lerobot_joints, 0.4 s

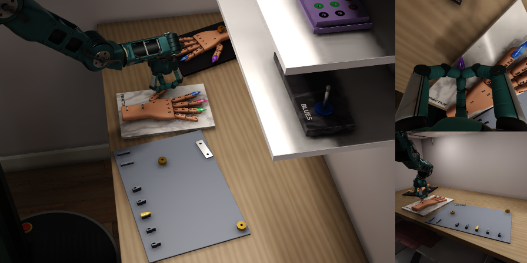R joints -27 34 43 41 -71 92, 482 279 29, 1 0 -100, 23 -97 0, 4, tips 0 -11 135, 8 5 135, -9 5 135. Torso joints 761. Base. Camera 336 -1238 1389, 12 69 -72, 99 -16 0
{"j1.pos": -26.7, "j2.pos": 34.1, "j3.pos": 42.9, "j4.pos": 41.1, "j5.pos": -71.2, "j6.pos": 91.7, "grip.pos": 2, "thumb_x.pos": 0.0, "thumb_y.pos": -10.8, "thumb_z.pos": 135.0, "index_x.pos": 8.4, "index_y.pos": 4.8, "index_z.pos": 135.2, "middle_x.pos": -8.5, "middle_y.pos": 4.9, "middle_z.pos": 135.5, "t1.pos": 761.3, "forward.pos": 0.0, "left.pos": 0.0, "turn_left.pos": 0.0}

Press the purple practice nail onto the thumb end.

{"j1.pos": -26.6, "j2.pos": 36.3, "j3.pos": 35.1, "j4.pos": 42.4, "j5.pos": -67.3, "j6.pos": 87.8, "grip.pos": 2, "thumb_x.pos": 0.0, "thumb_y.pos": -11.4, "thumb_z.pos": 135.7, "index_x.pos": 7.0, "index_y.pos": 4.6, "index_z.pos": 134.7, "middle_x.pos": -7.4, "middle_y.pos": 3.8, "middle_z.pos": 134.9, "t1.pos": 760.8, "forward.pos": 0.2, "left.pos": 0.0, "turn_left.pos": 0.0}
